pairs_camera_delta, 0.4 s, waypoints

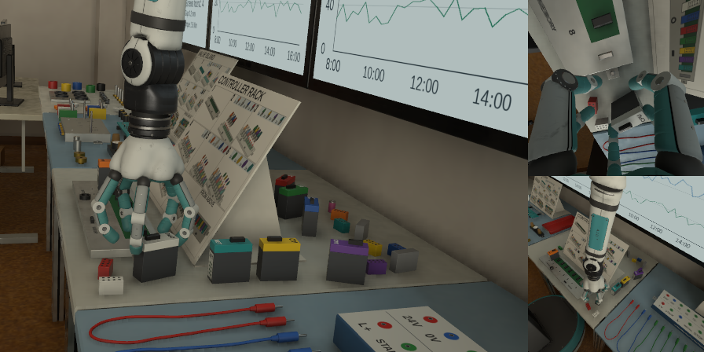R -179 85 947, -9 97 23, 65 24 -72, 84, tips 0 -46 145, 41 -13 145, 34 38 146, -35 39 146, -42 -14 145. Base. Camera 1160, 9 -97 -24

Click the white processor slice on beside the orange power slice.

position x=+0 y=+0 z=+0 grip=+9 thumb thumb_x=+0 thumb_y=-7 thumb_z=+2 index index_x=+10 index_y=-3 index_z=+2 middle middle_x=-2 middle_y=+7 middle_z=+1 ring ring_x=+4 ring_y=+6 ring_z=+1 little little_x=-9 little_y=-2 little_z=+2 | base forward=+0 left=+0 turn_left=+0.0
